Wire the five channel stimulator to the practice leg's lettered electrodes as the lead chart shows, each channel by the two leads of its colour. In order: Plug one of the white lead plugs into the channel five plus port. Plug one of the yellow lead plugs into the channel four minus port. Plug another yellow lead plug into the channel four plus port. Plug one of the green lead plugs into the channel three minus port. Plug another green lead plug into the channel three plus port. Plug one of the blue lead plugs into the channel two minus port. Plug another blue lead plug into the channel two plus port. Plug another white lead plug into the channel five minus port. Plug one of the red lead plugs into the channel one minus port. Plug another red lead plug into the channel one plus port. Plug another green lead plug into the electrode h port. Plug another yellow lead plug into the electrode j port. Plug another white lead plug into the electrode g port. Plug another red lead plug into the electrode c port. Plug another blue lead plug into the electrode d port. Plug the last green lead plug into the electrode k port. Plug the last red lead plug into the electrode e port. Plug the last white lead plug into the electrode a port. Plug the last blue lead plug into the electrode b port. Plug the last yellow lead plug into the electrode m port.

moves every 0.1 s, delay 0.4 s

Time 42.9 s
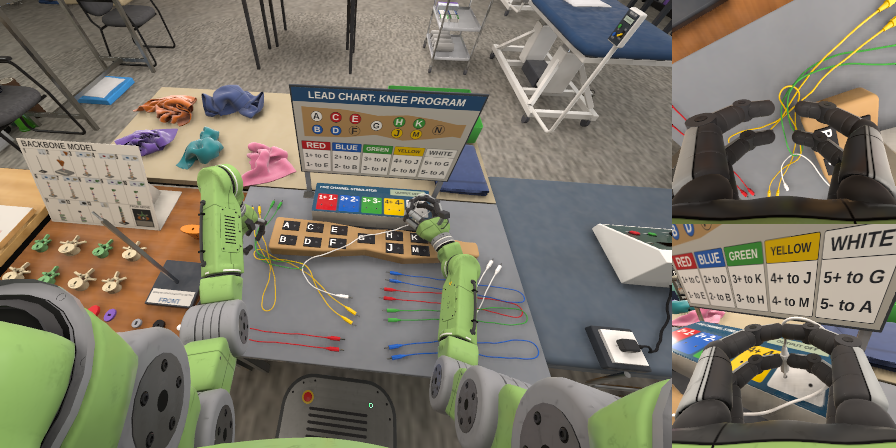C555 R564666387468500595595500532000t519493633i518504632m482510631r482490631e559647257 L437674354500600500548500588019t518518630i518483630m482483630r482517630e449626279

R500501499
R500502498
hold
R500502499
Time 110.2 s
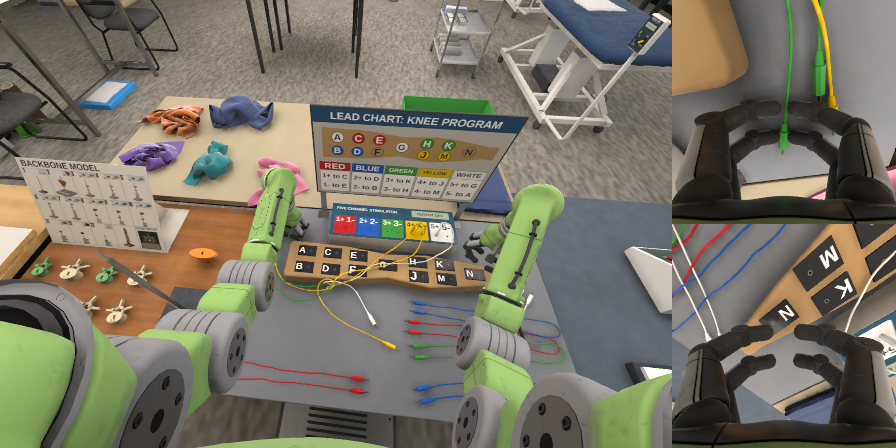C555 R603670335500600500426500568020t519482630i518518630m482518630r482483630e569632271 L462698378500600500405500532004t518510630i518490630m482488630r482512630e457628301

Lt500497497i500506496m500506497r500494497
Lt500490492i500517488m500517490r500483490
Lt500483486i500526479m500525482r500475482
Lt500481484i500528476m500526480r500474480
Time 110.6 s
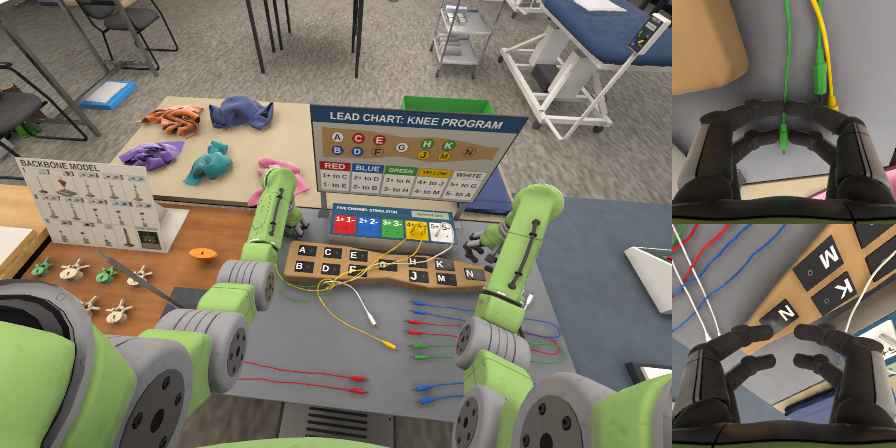C555 R603670335500600500426500568020t519482630i518518630m482518630r482483630e569632271 L462698378500600500405500532000t518507631i518493631m482487631r482513631e457628301

Lt500481485i500527477
hold
hold
hold
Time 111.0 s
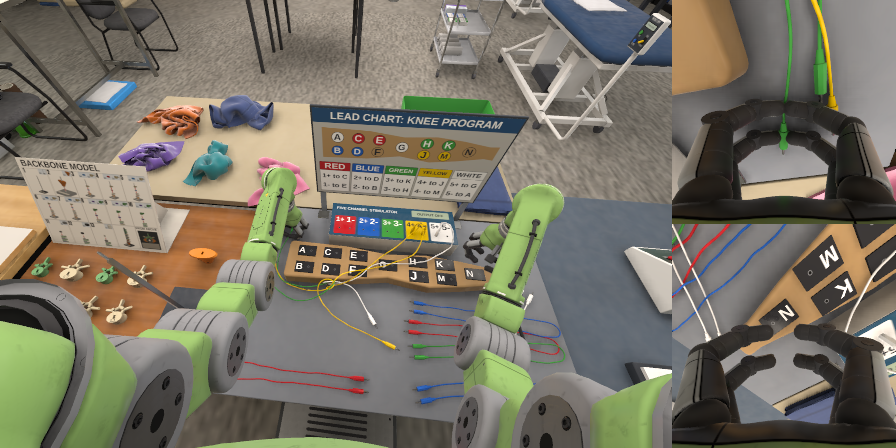C555 R603670335500600500426500568020t519482630i518518630m482518630r482483630e569632271 L462698378500600500405500532000t518506630i518494630m482490629r482510629e457628301

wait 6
L500497498
L500492498
L500484499
L501476499
L506468499500501500500
L513463498501500498500
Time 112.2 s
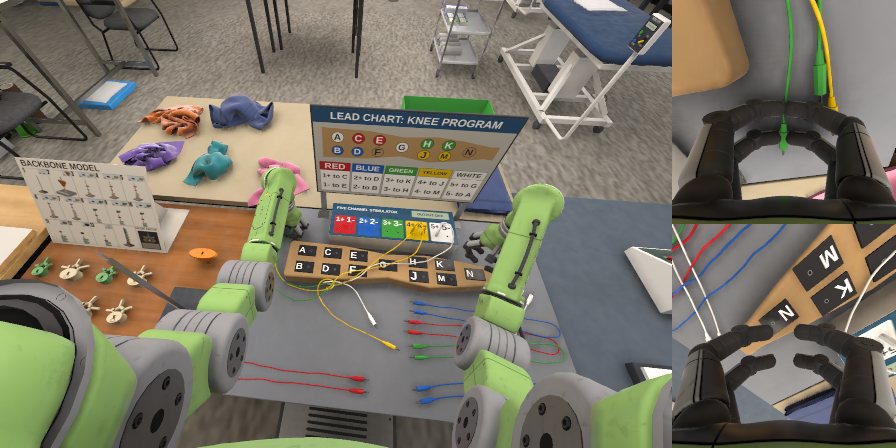C555 R603670335500600500426500568020t519482630i518518630m482518630r482483630e569632270 L462697377500600500405500532000t518506630i518494630m482490629r482510629e457628300

L524462496504493492500
L533464494507485486500i500527477
L536470494509478481500e499510479
L534477494509474477500e497515474
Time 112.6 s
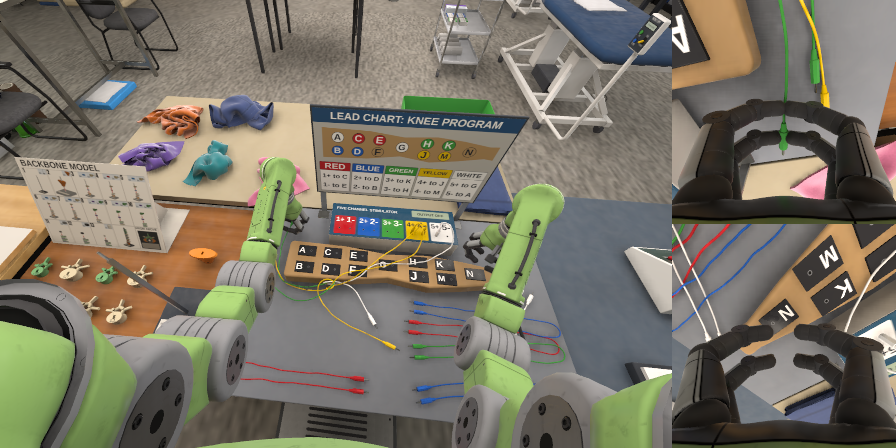C555 R603670335500600500426500568020t519482630i518518630m482518630r482483630e569632270 L464687377500600501405500533000t518506630i518494630m482490629r482510629e457627300

L532482494508472475500e496516470
L531484495508472474500e497516467
L531486496507473473500e497516466
L532487496506473472500e498516465
